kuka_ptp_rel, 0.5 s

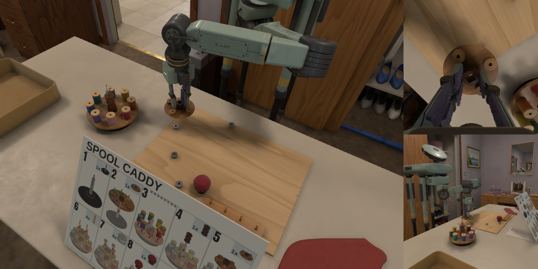R joints -53 105 78 126 71 91 47, 586 -83 101, -1 1 -100, 85 -53 -1, 26. Torso joints 592. Base. Camera 1168 325 709, -60 -32 -73, -52 85 5

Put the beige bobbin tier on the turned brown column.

PTP_REL {A1 16.71, A2 5.00, A3 0.18, A4 -16.78, A5 -3.46, A6 3.10, A7 -1.23}
GRIP(16.1)
